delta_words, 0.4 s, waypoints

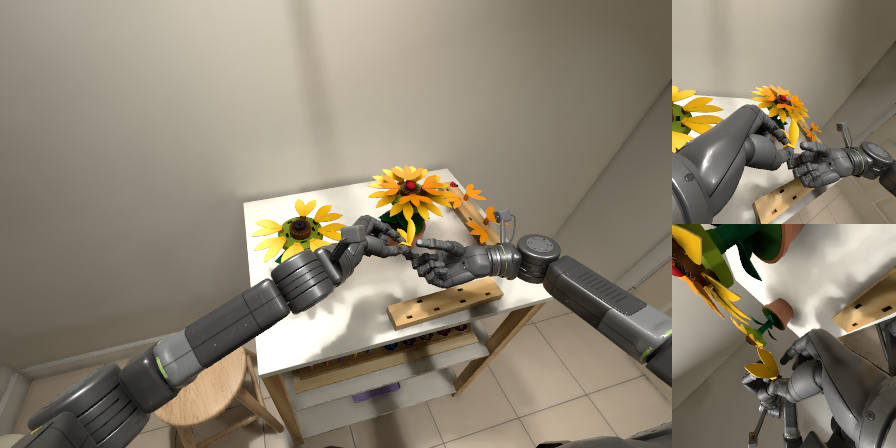R 150 465 381, -88 -46 -6, -47 87 17, 15, tips 15 26 125, 15 67 125, 6 43 74, -10 40 66, -21 39 60. L 119 447 376, 87 48 12, 10 8 -99, 0, tips 15 -39 124, 16 -56 126, 7 -43 70, -10 -41 63, -21 -40 57. Base. Head -14 46. Camera 1456, 0 72 69, 100 0 0

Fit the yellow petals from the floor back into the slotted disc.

R left 3 up 1 near 1 tipnear 5 cw 1 tipleft 1 close 1t500500500i500500500m500501500r500500500l500500499 Lt500498499i500502499m500500500r500500500l500500500 B500500500
